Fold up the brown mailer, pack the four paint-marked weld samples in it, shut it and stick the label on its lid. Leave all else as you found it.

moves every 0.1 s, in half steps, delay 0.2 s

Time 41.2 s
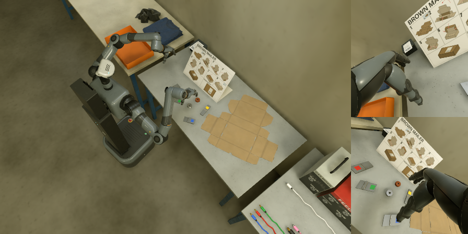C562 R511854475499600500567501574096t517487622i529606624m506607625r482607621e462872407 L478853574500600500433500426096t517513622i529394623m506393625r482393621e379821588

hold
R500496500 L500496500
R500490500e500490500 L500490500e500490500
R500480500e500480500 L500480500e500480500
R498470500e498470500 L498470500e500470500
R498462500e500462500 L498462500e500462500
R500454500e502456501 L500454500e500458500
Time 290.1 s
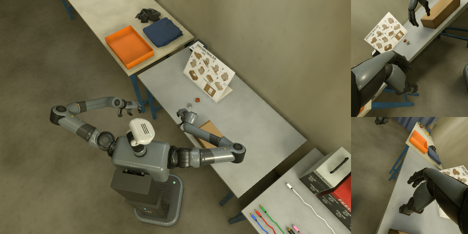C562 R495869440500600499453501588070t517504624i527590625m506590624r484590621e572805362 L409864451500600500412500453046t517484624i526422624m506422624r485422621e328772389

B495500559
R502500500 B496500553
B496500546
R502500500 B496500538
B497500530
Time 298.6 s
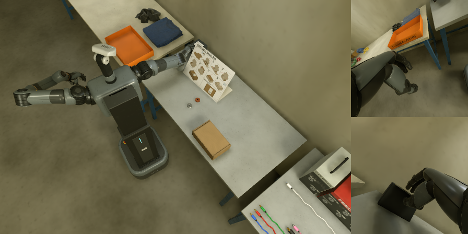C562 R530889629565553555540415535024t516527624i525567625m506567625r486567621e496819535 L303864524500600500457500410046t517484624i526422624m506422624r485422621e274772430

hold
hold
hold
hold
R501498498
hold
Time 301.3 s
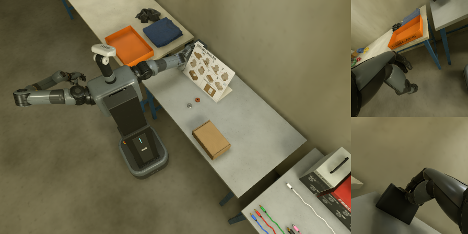C562 R530888629565552555540415534000t517541622i524556625m506557624r487555621e497819535 L302864524500600500457500410046t517484624i526422624m506422624r485422621e274772430

R508488508
R510476508t502512495i499490496
R505464505t502513495
R500448498t502512496i500494498m500499499r500499500
R492426492t502517494i500495498
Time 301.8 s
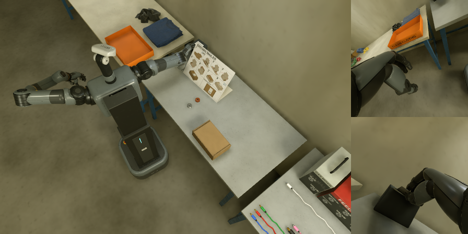C562 R531885629564554555541416536000t516537623i524551623m506555623r487551620e498815534 L303864524500600500457500410046t517484624i526422624m506422624r485422621e274772430

R485418487t502513496
R485414487i499493498m500497500
R497412497t503512495i499492497m500496499
R511408510t503514495i499491497
R513430511i499491496m500495498
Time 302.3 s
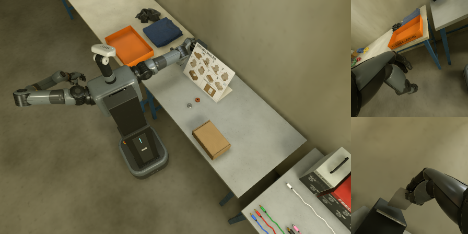C562 R529863627564553555540415535000t516541623i524551623m506556624r487552620e502795533 L302864524500600500457500410046t517484624i526422624m506422624r485422621e274772430

R505464505
hold
hold
hold
hold
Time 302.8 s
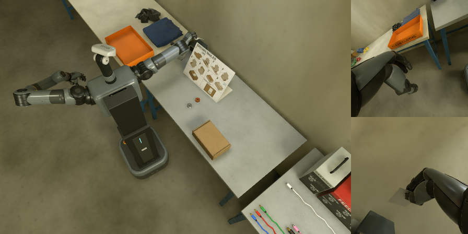C562 R530854629564553555540415535000t516540623i524550623m506555624r487552620e502786532 L302864524500600500457500410046t517484624i526422624m506422624r485422621e274772430

R453492490502486500500
R403484479504470499500
R385482475504464499500
R383484476502464500500
R386484477502464501500
